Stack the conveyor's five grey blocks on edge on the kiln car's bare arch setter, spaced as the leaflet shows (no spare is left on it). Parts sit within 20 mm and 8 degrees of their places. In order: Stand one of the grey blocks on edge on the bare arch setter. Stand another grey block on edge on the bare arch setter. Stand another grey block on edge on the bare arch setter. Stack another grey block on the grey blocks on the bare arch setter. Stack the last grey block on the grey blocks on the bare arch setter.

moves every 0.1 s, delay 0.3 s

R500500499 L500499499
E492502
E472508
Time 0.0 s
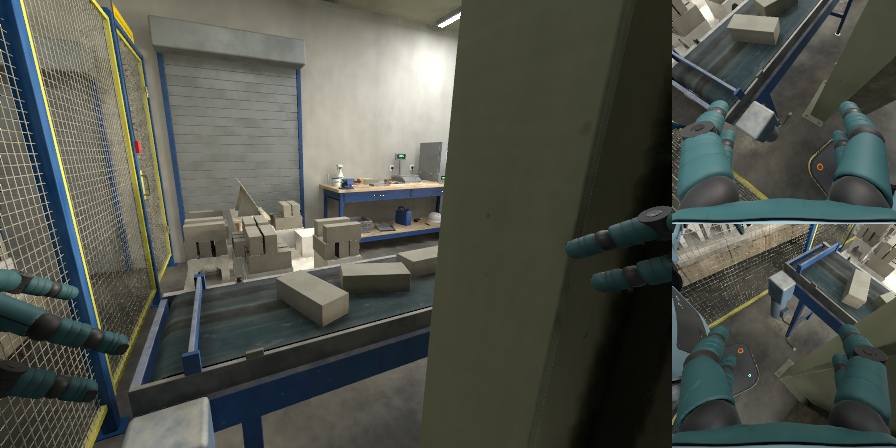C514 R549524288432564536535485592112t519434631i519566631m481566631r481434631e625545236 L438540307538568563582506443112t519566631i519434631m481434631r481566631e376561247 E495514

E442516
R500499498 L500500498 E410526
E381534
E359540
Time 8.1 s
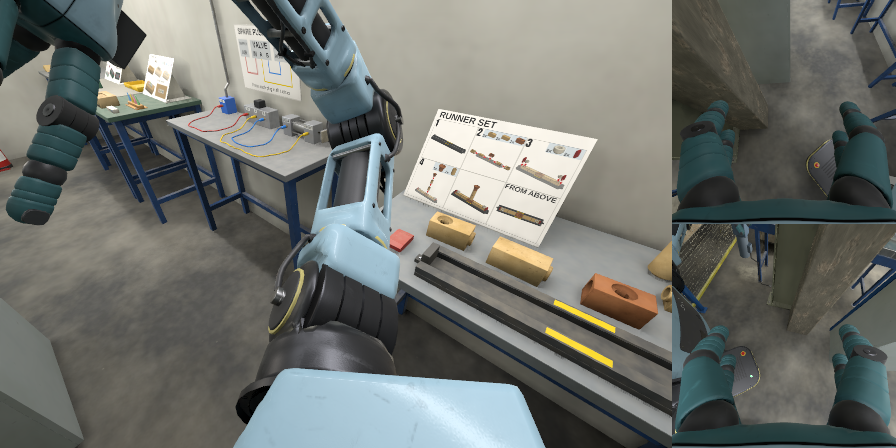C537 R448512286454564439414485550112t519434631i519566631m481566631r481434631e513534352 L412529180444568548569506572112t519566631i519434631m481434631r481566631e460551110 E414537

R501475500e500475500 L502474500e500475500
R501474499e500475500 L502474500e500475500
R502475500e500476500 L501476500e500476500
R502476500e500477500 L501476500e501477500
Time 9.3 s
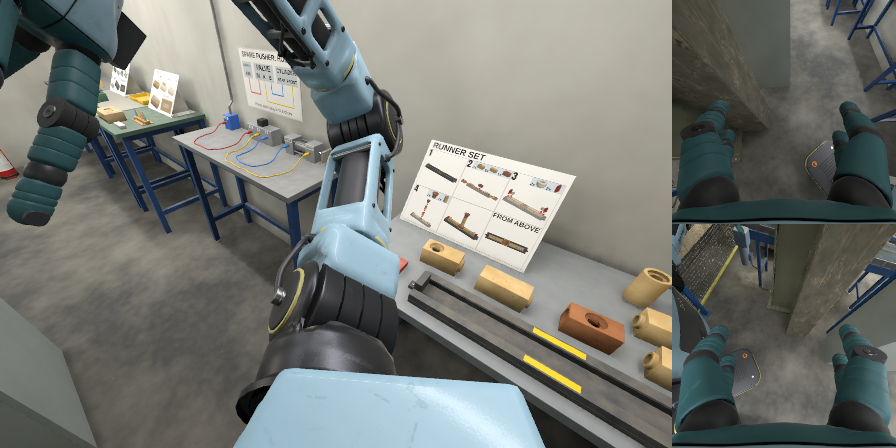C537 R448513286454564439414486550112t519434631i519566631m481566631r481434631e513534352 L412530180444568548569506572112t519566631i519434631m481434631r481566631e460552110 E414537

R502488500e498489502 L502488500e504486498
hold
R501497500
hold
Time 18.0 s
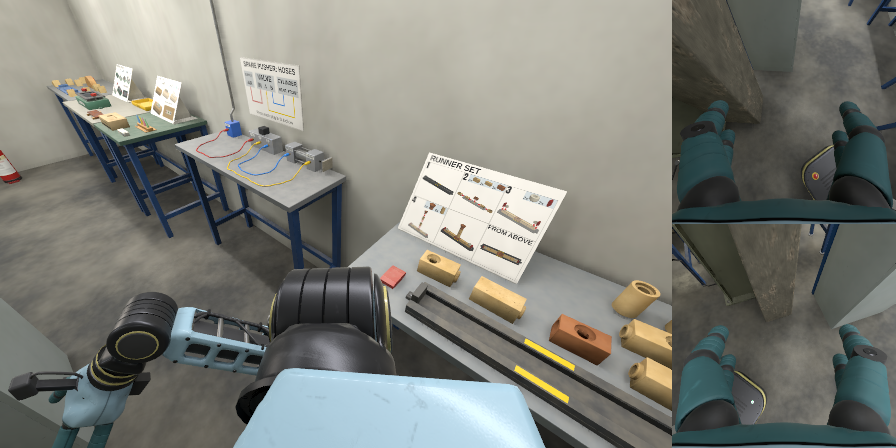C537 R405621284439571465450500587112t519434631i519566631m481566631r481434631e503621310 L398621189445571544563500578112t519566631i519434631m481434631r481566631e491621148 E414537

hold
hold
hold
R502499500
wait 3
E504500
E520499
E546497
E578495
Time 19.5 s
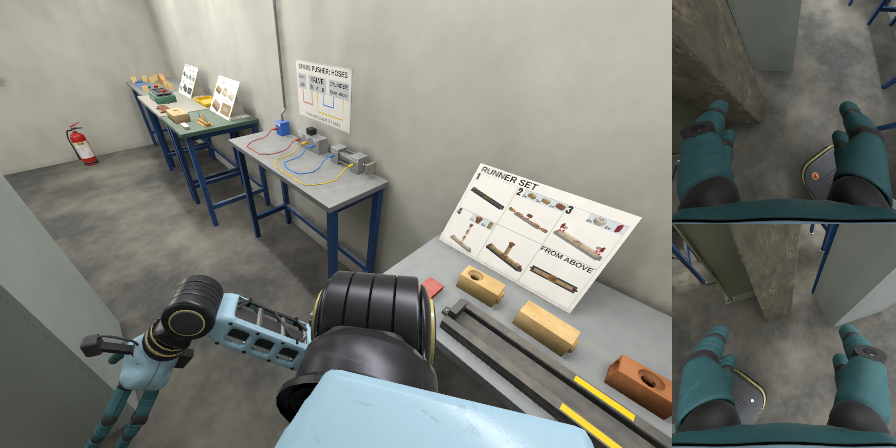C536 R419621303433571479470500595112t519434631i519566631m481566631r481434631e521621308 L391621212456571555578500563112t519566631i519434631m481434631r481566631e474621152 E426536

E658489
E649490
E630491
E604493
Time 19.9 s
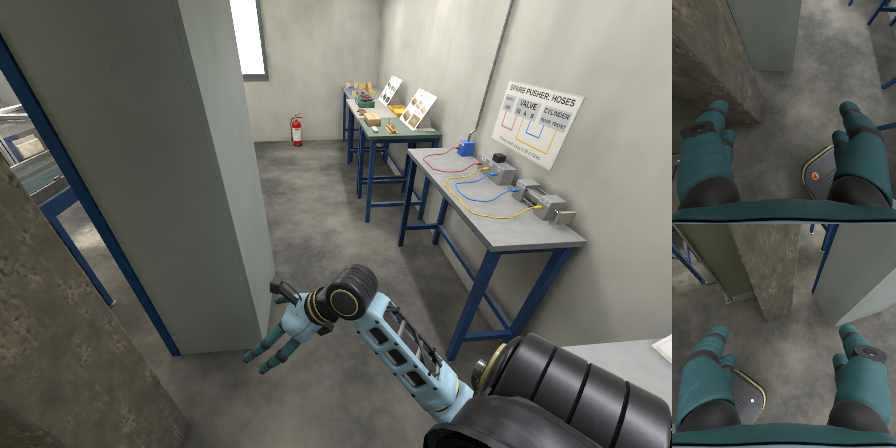C534 R479622337433571523533500595112t519434631i519566631m481566631r481434631e564622280 L403622280497571570600500504112t519566631i519434631m481434631r481566631e433622183 E463534

E572495
hold
hold
hold
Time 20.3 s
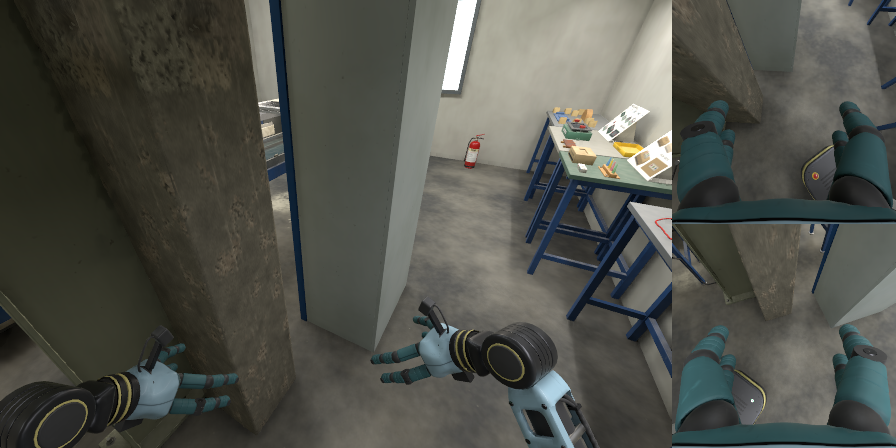C532 R539623332455571554577500564112t519434631i519566631m481566631r481434631e581623239 L444623323534571561587500451112t519566631i519434631m481434631r481566631e419623224 E494532

hold
hold
hold
hold
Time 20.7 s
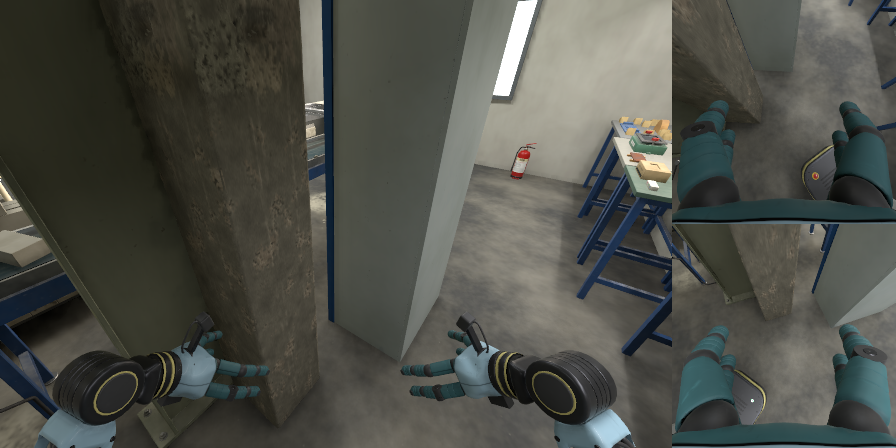C531 R549623328460571558583500556112t519434631i519566631m481566631r481434631e582623231 L453623328540571558582500443112t519566631i519434631m481434631r481566631e419623232 E500531

hold
B504498497
B509496493
B514494488
B519492484
B525490481
B530488477
B534486473
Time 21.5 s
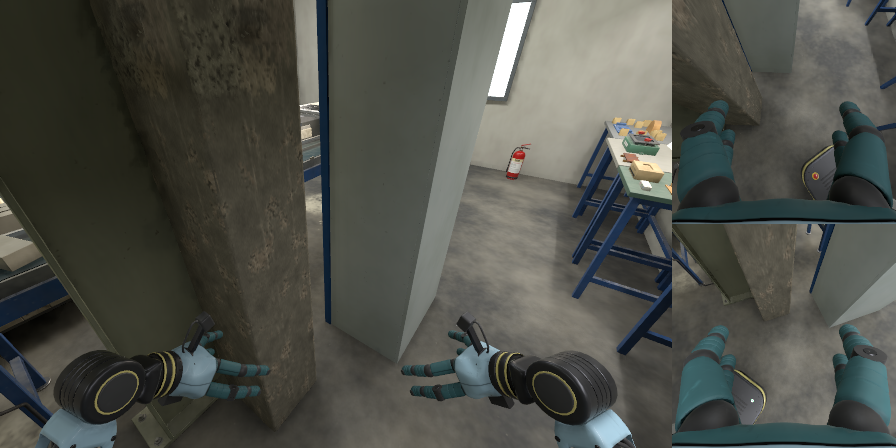C531 R549623328460571558583500556112t519434631i519566631m481566631r481434631e582623232 L453623328540571558582500443112t519566631i519434631m481434631r481566631e419623233 E500531

B538484469
B543482466
B547480463
B550478460
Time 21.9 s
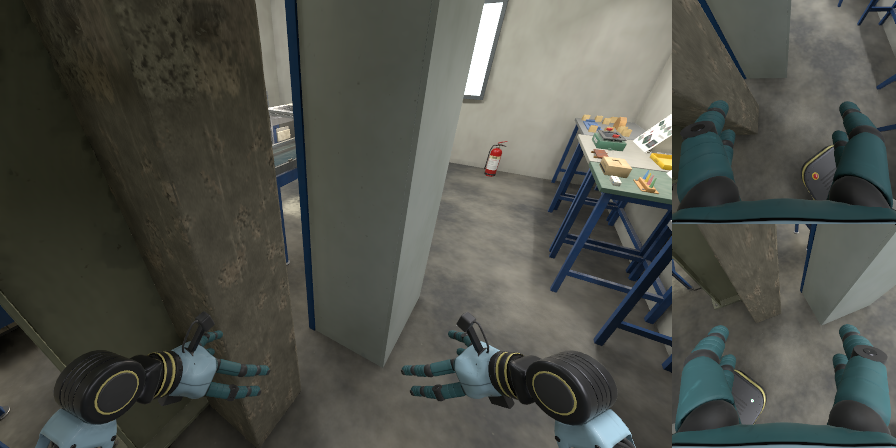C531 R549623328460571558583500556112t519434631i519566631m481566631r481434631e582623232 L453623328540571558582500443112t519566631i519434631m481434631r481566631e419623233 E500531

B553477458
B556476455
B558475453
B560473452
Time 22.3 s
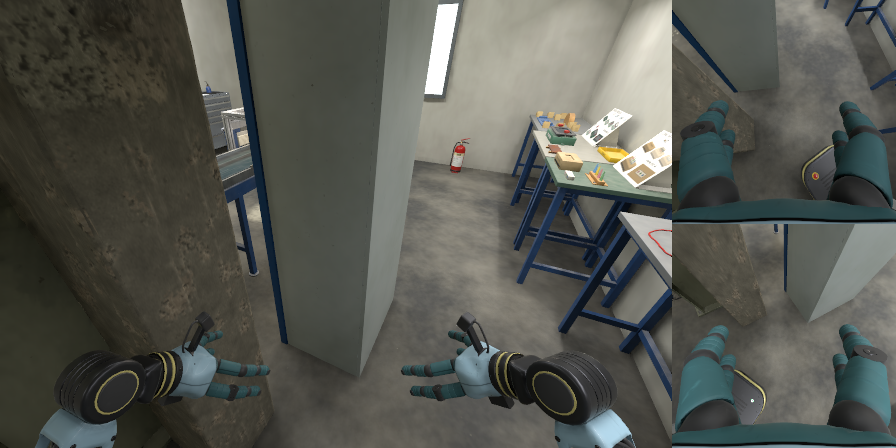C531 R549623328460571558583500556112t519434631i519566631m481566631r481434631e583623231 L453623328540571558582500443112t519566631i519434631m481434631r481566631e420623232 E500531

B562472451
B563472449
B563472448
B564471448
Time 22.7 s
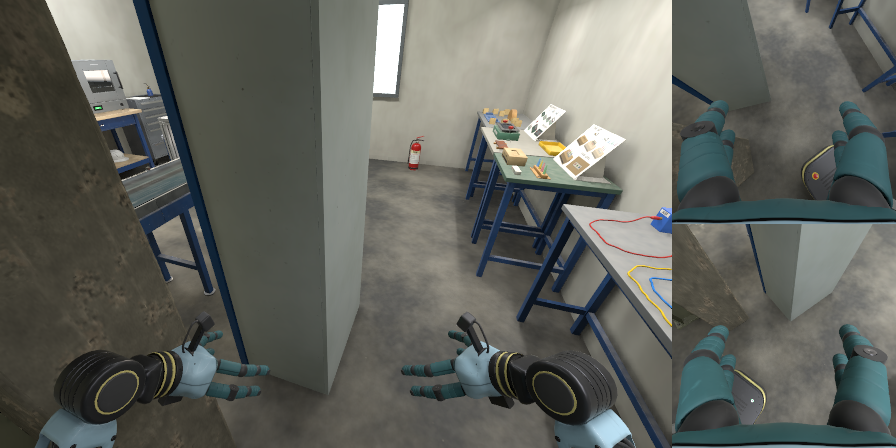C531 R549623328460571558583500556112t519434631i519566631m481566631r481434631e583623231 L453623328540571558582500443112t519566631i519434631m481434631r481566631e420623232 E500531

B564471449
B564472449
B563472450
B562473451
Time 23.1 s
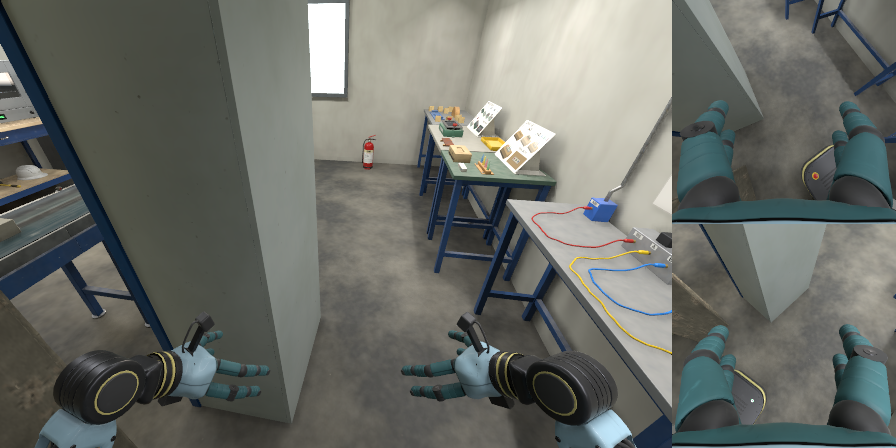C531 R549623328460571558583500556112t519434631i519566631m481566631r481434631e582623231 L453623328540571558582500443112t519566631i519434631m481434631r481566631e419623232 E500531

B560474452
B557475453
B555476456
B552477458
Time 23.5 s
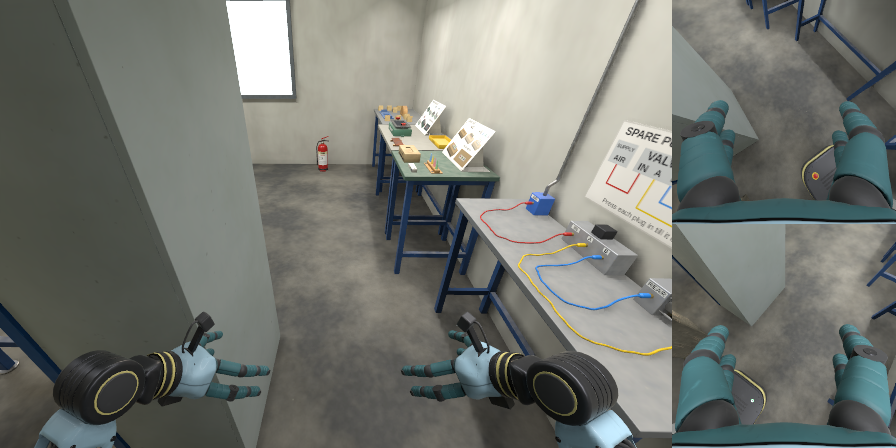C531 R549623327460571558583500556112t519434631i519566631m481566631r481434631e584623233 L453623328540571558582500443112t519566631i519434631m481434631r481566631e421623236 E500531

B549479461
B545481464
B541482467
B537484470
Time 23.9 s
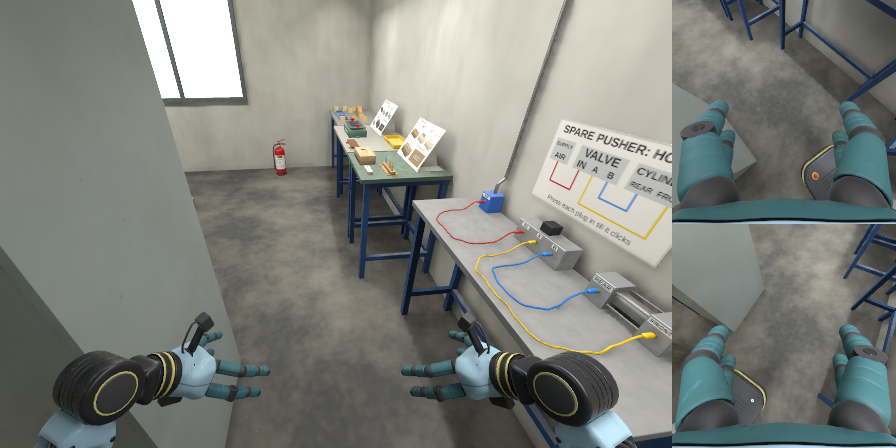C531 R549623327460571558583500556112t519434631i519566631m481566631r481434631e582623231 L453623328540571558582500443112t519566631i519434631m481434631r481566631e419623231 E500531

B533486474
B528488478
B523491482
B518493485
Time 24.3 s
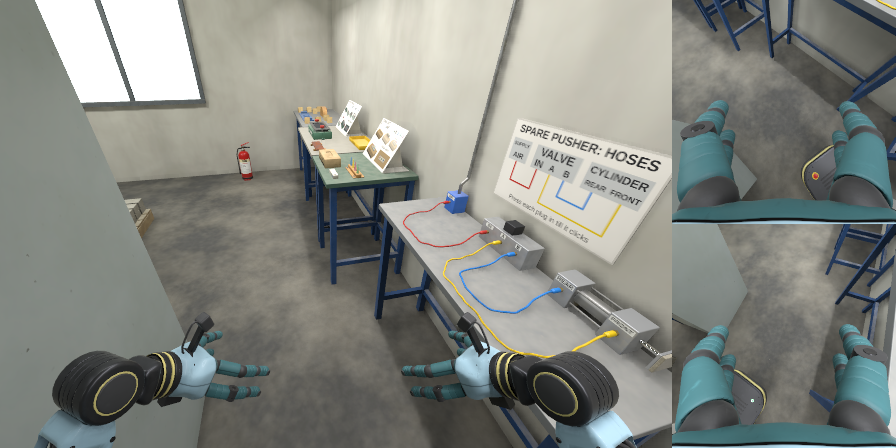C531 R549623327460571558583500556112t519434631i519566631m481566631r481434631e582623230 L453623328540571558582500443112t519566631i519434631m481434631r481566631e419623231 E500531

B513495489
B508497494
hold
B503500501
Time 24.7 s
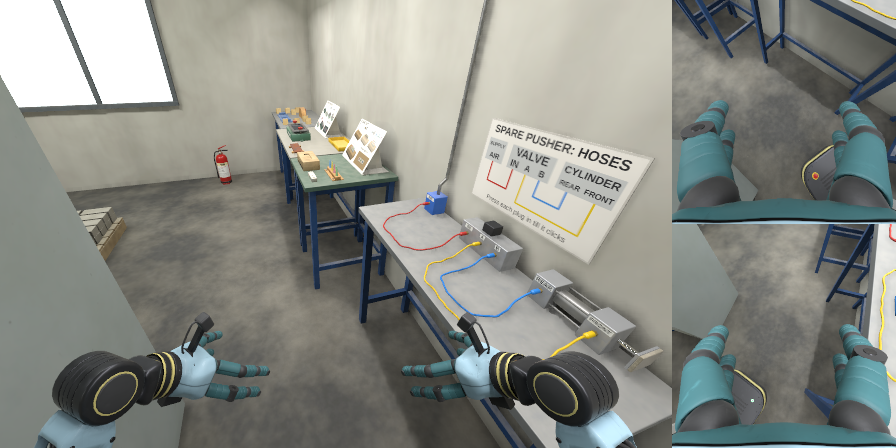C532 R548623327460571558583500556112t519434631i519566631m481566631r481434631e582623230 L453623327540571558582500443112t519566631i519434631m481434631r481566631e419623231 E500531

B506501502
B510501502
B514501503
B519502504
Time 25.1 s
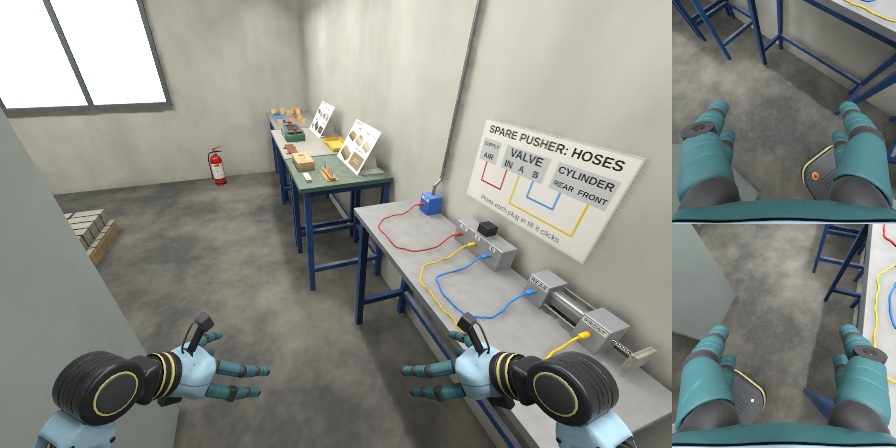C531 R548623327460571558583500556112t519434631i519566631m481566631r481434631e582623231 L453623328540571558582500443112t519566631i519434631m481434631r481566631e419623232 E500531

B523503504
B526503505
B530503506
B534504507
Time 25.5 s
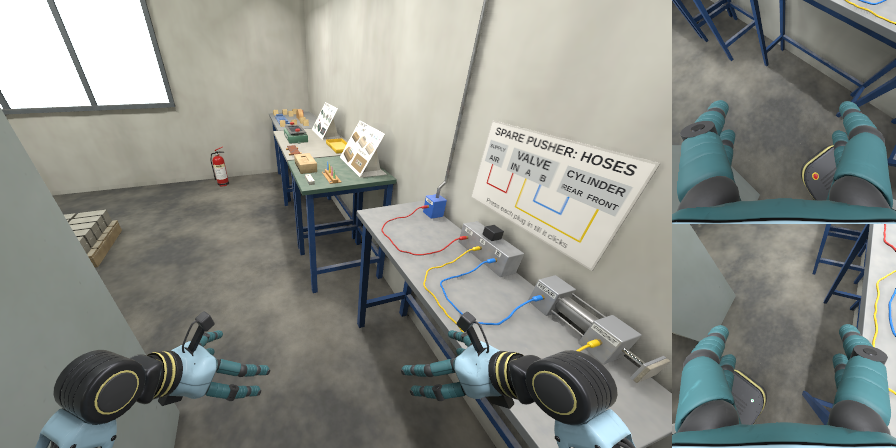C531 R548623328460571558583500556112t519434631i519566631m481566631r481434631e582623232 L453623328540571558582500443112t519566631i519434631m481434631r481566631e419623233 E500531

B537504508
B540504508
B544505509
B547506509
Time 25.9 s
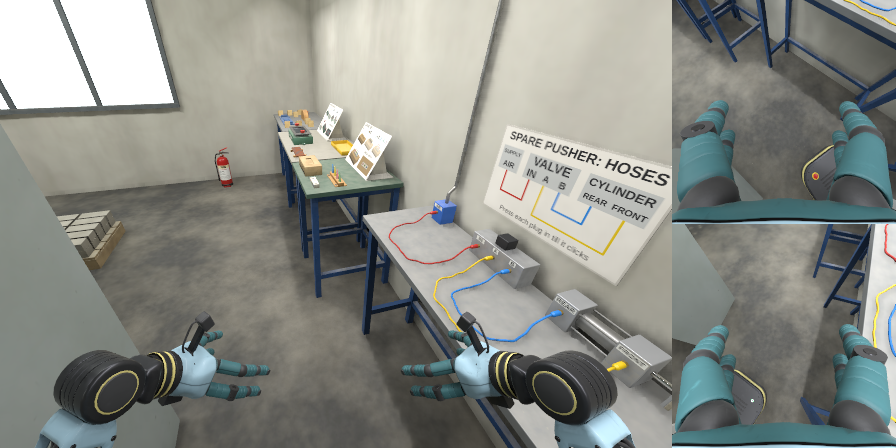C531 R549623328460571558583500556112t519434631i519566631m481566631r481434631e582623232 L453623328540571558582500443112t519566631i519434631m481434631r481566631e419623233 E500531

B549506510
B552506511
B555506511
B557506511
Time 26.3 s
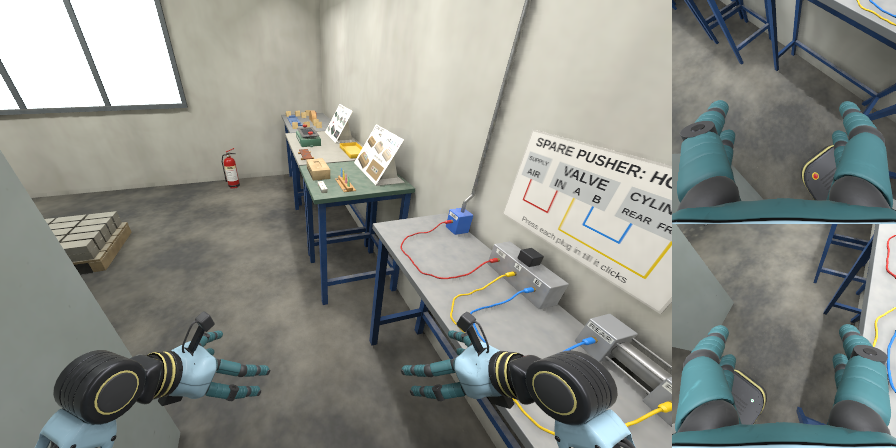C531 R548623328460571558583500556112t519434631i519566631m481566631r481434631e581623235 L453623328540571558582500443112t519566631i519434631m481434631r481566631e418623235 E500531

B558507512
B560507512
B562507512
B564508513
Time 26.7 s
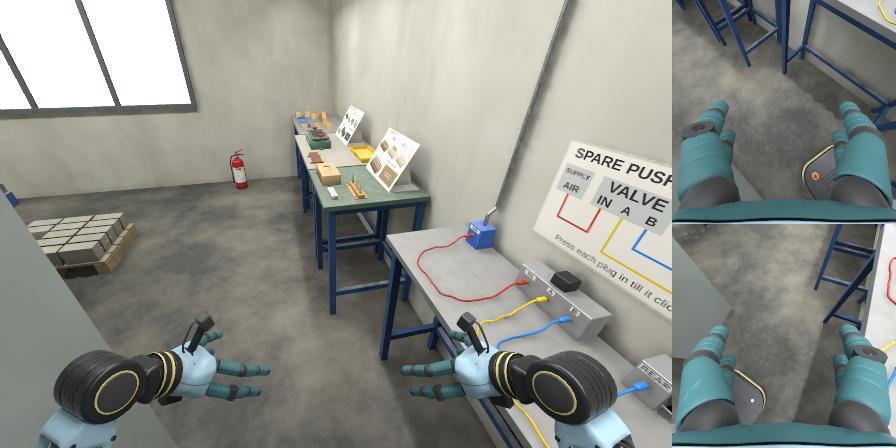C531 R549623328460571558583500556112t519434631i519566631m481566631r481434631e582623232 L453623328540571558582500443112t519566631i519434631m481434631r481566631e419623232 E500531

B565508514
B566508513
B566508513
B566508513
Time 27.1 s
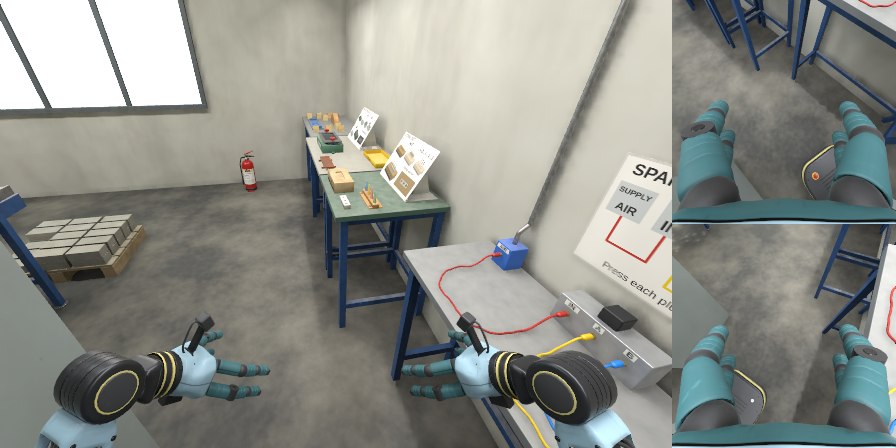C531 R548623328460571558583500556112t519434631i519566631m481566631r481434631e582623232 L453623328540571558582500443112t519566631i519434631m481434631r481566631e419623232 E500531

B566507514
B567508514
B566508513
B565508513
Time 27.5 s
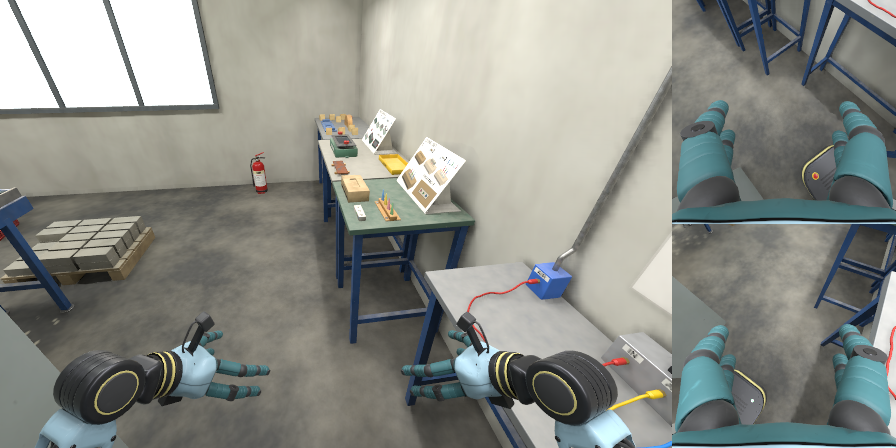C531 R549623328460571558583500556112t519434631i519566631m481566631r481434631e582623231 L453623328540571558582500443112t519566631i519434631m481434631r481566631e419623232 E500531

B565507513
B564507513
B562507513
B560507512
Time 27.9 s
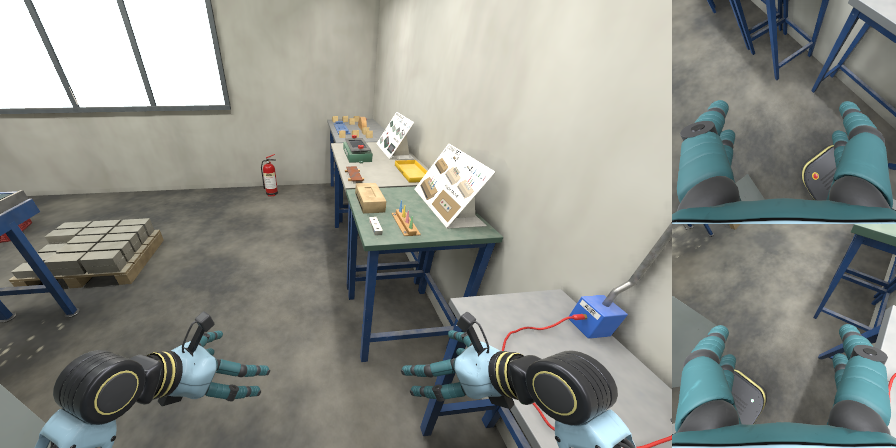C531 R549623328460571558583500556112t519434631i519566631m481566631r481434631e581623235 L453623328540571558582500443112t519566631i519434631m481434631r481566631e418623235 E500531

B559507512
B557507512
B554507511
B551506510
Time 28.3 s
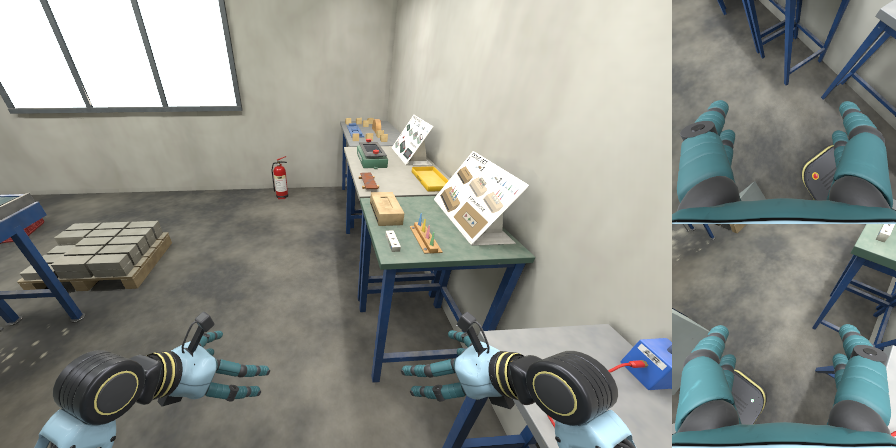C531 R549623327460571558583500556112t519434631i519566631m481566631r481434631e582623231 L453623328540571558582500443112t519566631i519434631m481434631r481566631e419623232 E500531

B549505510
B547505509
B544505509
B540505508
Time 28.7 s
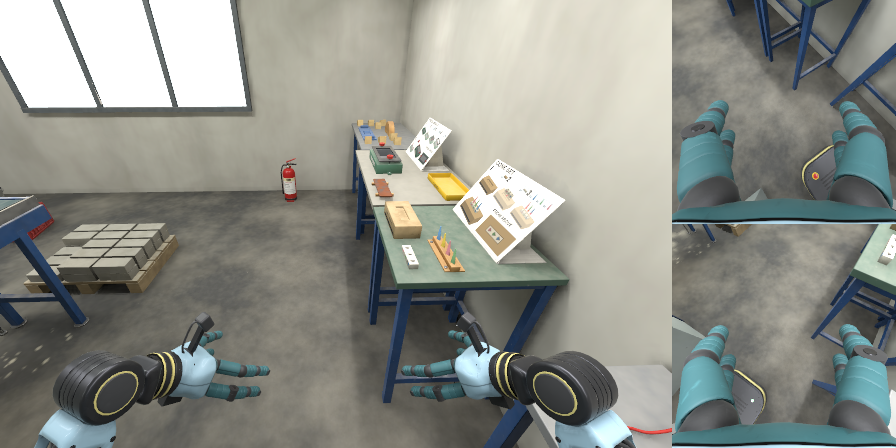C531 R549623327460571558583500556112t519434631i519566631m481566631r481434631e582623231 L453623328540571558582500443112t519566631i519434631m481434631r481566631e419623231 E500531

B536504507
B533504507
B530503506
B526503505
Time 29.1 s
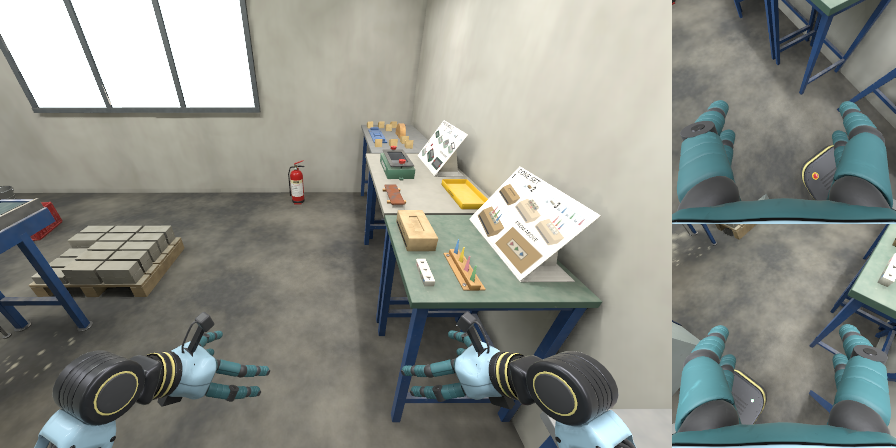C531 R549623327460571558583500556112t519434631i519566631m481566631r481434631e582623230 L453623328540571558582500443112t519566631i519434631m481434631r481566631e419623231 E500531

B522502505
B518502504
B515502503
B511501502
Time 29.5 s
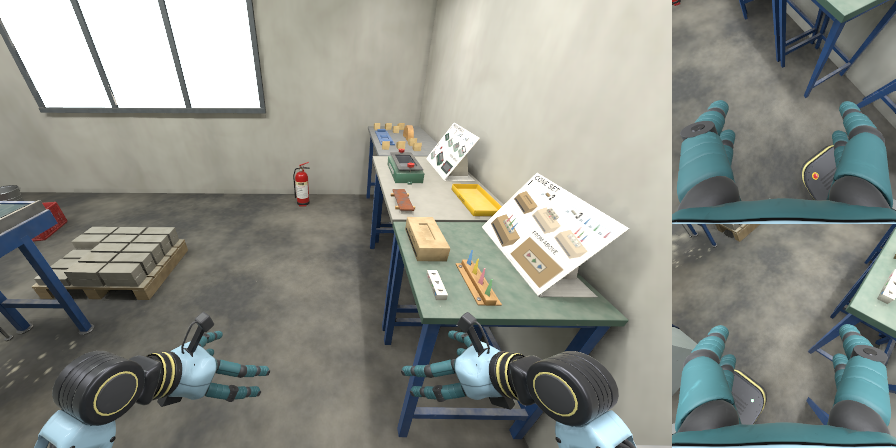C531 R549623327460571558583500556112t519434631i519566631m481566631r481434631e582623232 L453623328540571558582500443112t519566631i519434631m481434631r481566631e419623233 E500531

B506500501
hold
B502501501
B506501501
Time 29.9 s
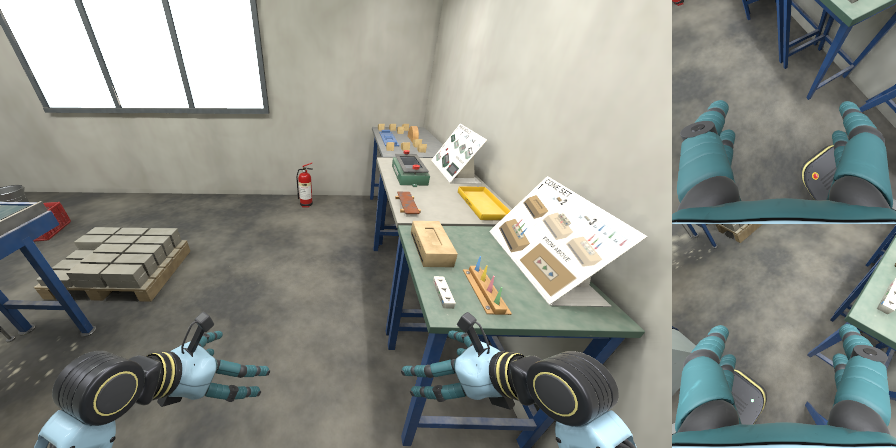C531 R549623327460571558583500556112t519434631i519566631m481566631r481434631e582623231 L453623328540571558582500443112t519566631i519434631m481434631r481566631e419623231 E500531

B510501502
B514501503
B518502504
B522503504
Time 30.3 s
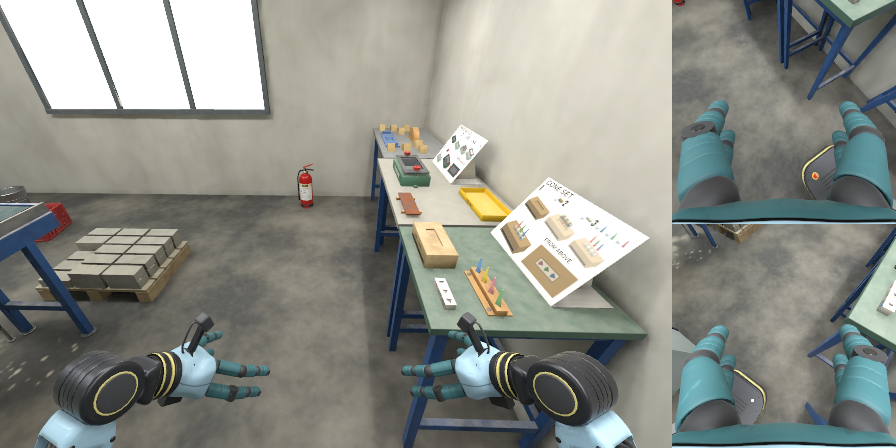C531 R548623328460571558583500556112t519434631i519566631m481566631r481434631e582623232 L453623328540571558582500443112t519566631i519434631m481434631r481566631e419623233 E500531

B526503505
B530503506
B533504507
B536504507
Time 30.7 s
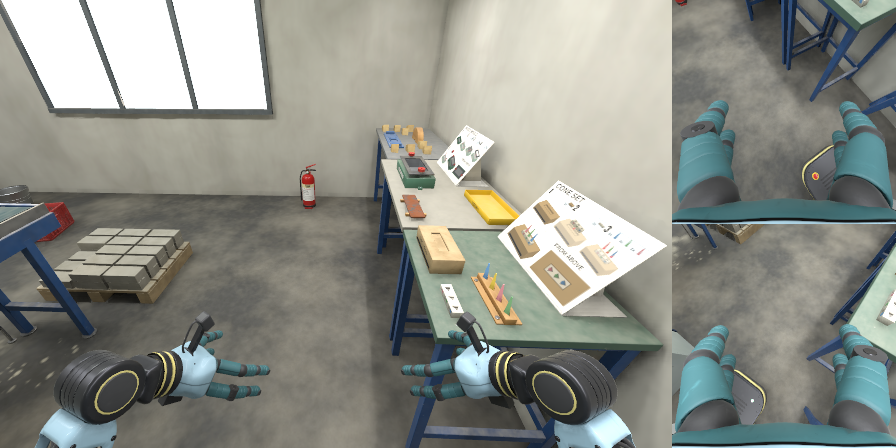C531 R548623328460571558583500556112t519434631i519566631m481566631r481434631e582623232 L453623328540571558582500443112t519566631i519434631m481434631r481566631e419623232 E500531

B540505508
B543505508
B546505509
B549506510
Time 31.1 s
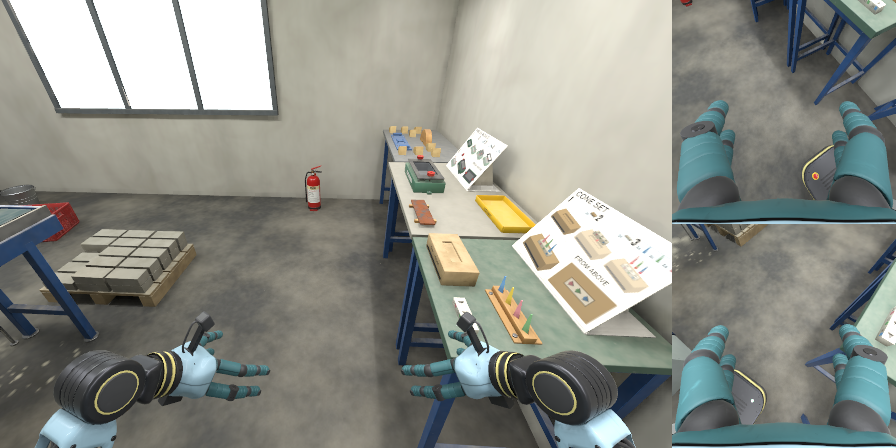C531 R548623328460571558583500556112t519434631i519566631m481566631r481434631e582623234 L453623328540571558582500443112t519566631i519434631m481434631r481566631e419623234 E500531

B552507510
B554506511
B556506511
B558507512
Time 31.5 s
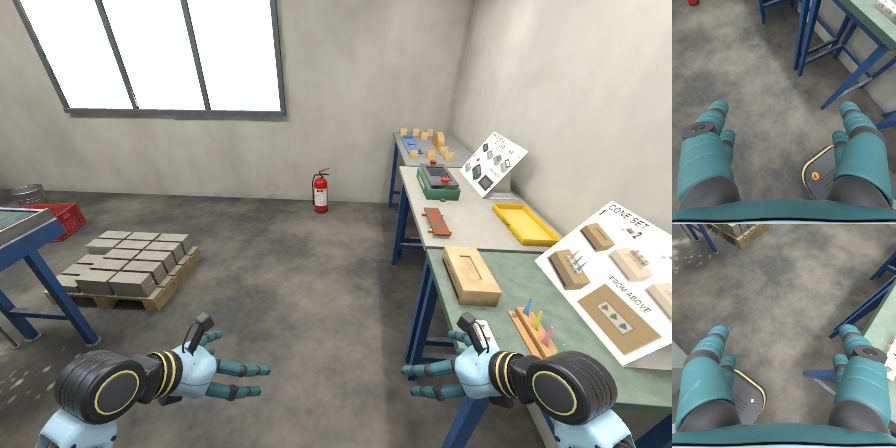C531 R548623328460571558583500556112t519434631i519566631m481566631r481434631e582623232 L453623328540571558582500443112t519566631i519434631m481434631r481566631e419623232 E500531

B560508512
B562508512
B564507512
B565507513
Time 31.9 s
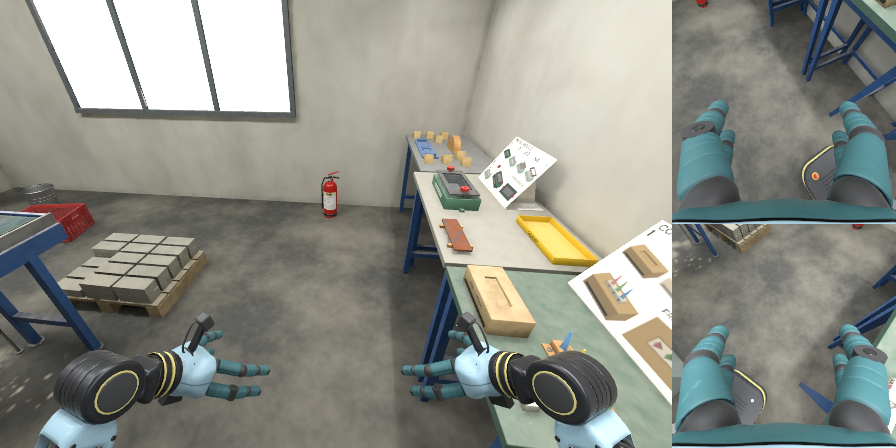C531 R548623328460571558583500556112t519434631i519566631m481566631r481434631e582623232 L453623328540571558582500443112t519566631i519434631m481434631r481566631e419623232 E500531

B565508514
B566508513
B567508513
B567508513
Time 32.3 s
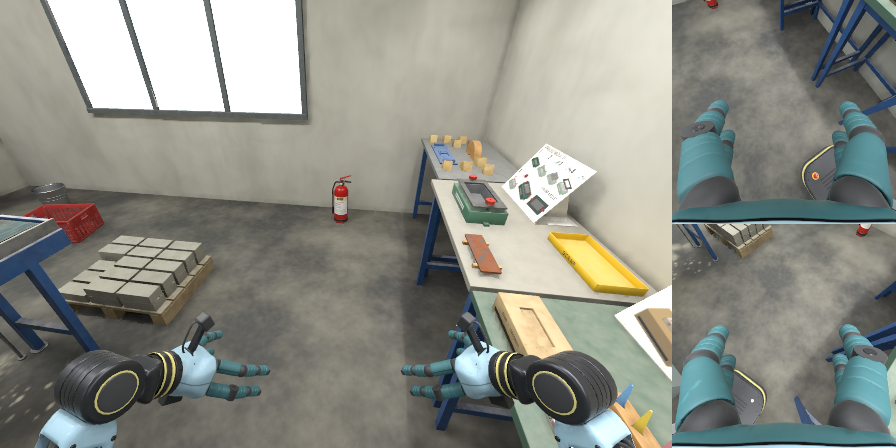C531 R549623328460571558583500556112t519434631i519566631m481566631r481434631e582623231 L453623328540571558582500443112t519566631i519434631m481434631r481566631e419623232 E500531

B567509514
B566509514
B566508513
B565507513
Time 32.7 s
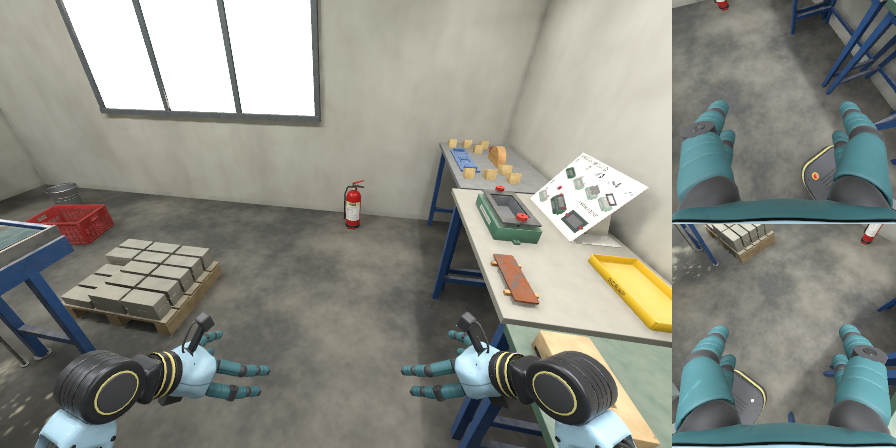C531 R549623328460571558583500556112t519434631i519566631m481566631r481434631e582623231 L453623328540571558582500443112t519566631i519434631m481434631r481566631e419623232 E500531

B564508513
B563508512
B562507512
B560507512
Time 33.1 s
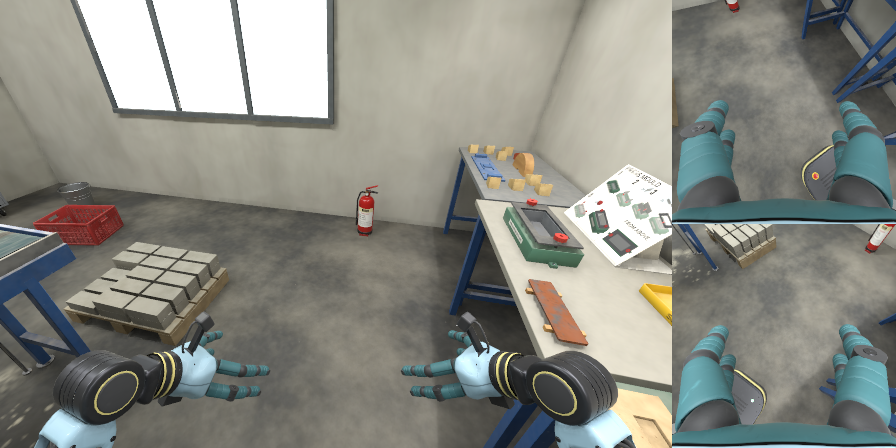C531 R549623328460571558583500556112t519434631i519566631m481566631r481434631e582623231 L453623328540571558582500443112t519566631i519434631m481434631r481566631e419623232 E500531

B558507512
B556507511
B553506511
B550506510
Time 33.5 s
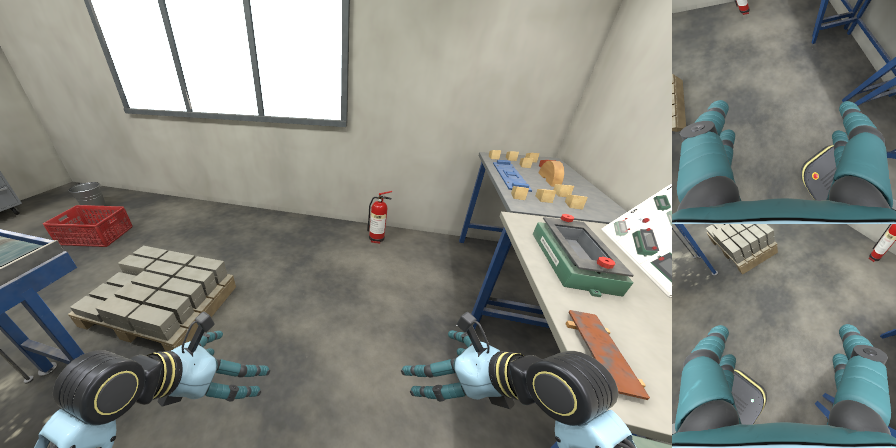C531 R549623327460571558583500556112t519434631i519566631m481566631r481434631e582623231 L453623328540571558582500443112t519566631i519434631m481434631r481566631e419623232 E500531

B548506509
B546505509
B542505509
B539505508
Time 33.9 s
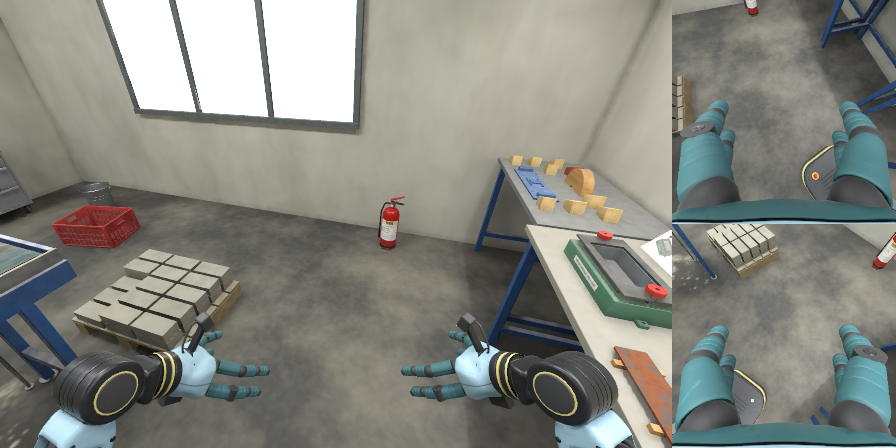C531 R549623327460571558583500556112t519434631i519566631m481566631r481434631e582623231 L453623328540571558582500443112t519566631i519434631m481434631r481566631e419623231 E500531

B535504507
B532503506
B528503506
B525503505
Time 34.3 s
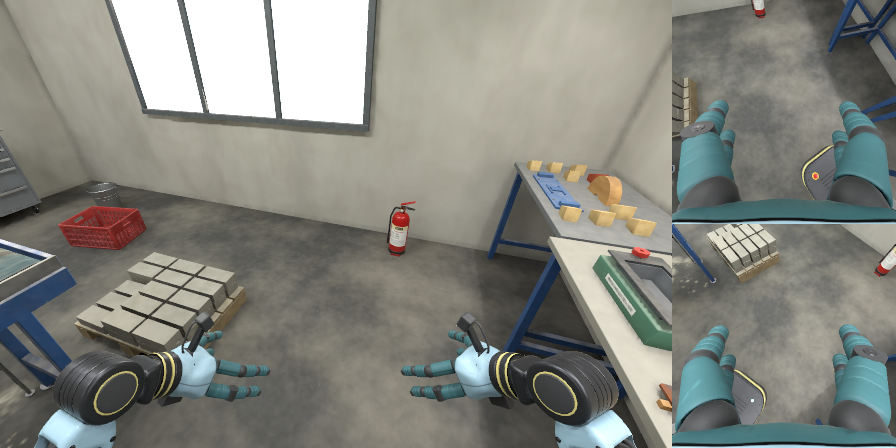C531 R549623327460571558583500556112t519434631i519566631m481566631r481434631e582623230 L453623328540571558582500443112t519566631i519434631m481434631r481566631e419623231 E500531

B521503504
B517502503
B513501503
B509501502
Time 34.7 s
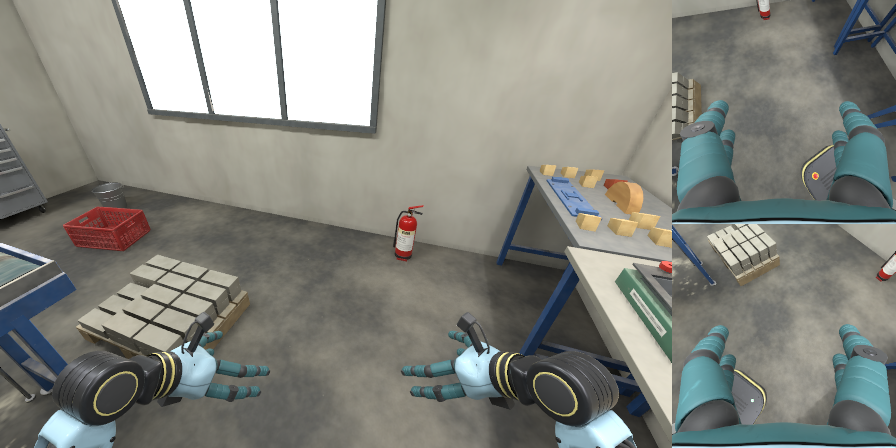C531 R549623327460571558583500556112t519434631i519566631m481566631r481434631e582623231 L453623328540571558582500443112t519566631i519434631m481434631r481566631e419623231 E500531

B505501501
hold
B503499501
B506498502
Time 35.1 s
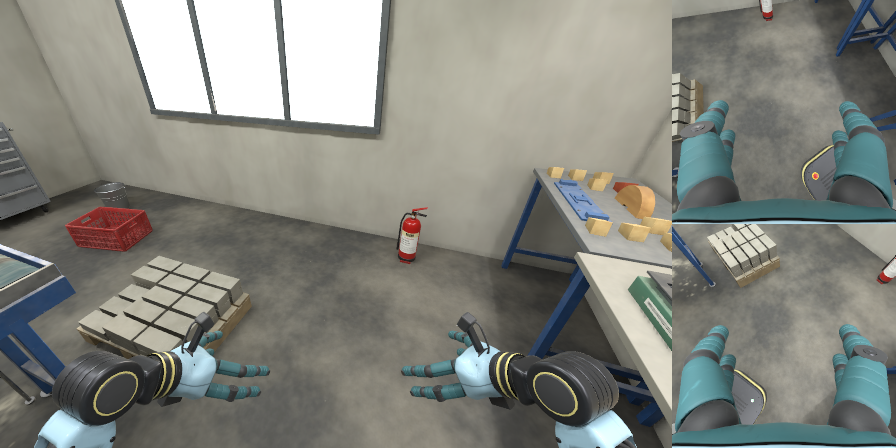C531 R549623327460571558583500556112t519434631i519566631m481566631r481434631e582623230 L453623328540571558582500443112t519566631i519434631m481434631r481566631e419623231 E500531

B510497503
B514496503
B517495505
B521494506
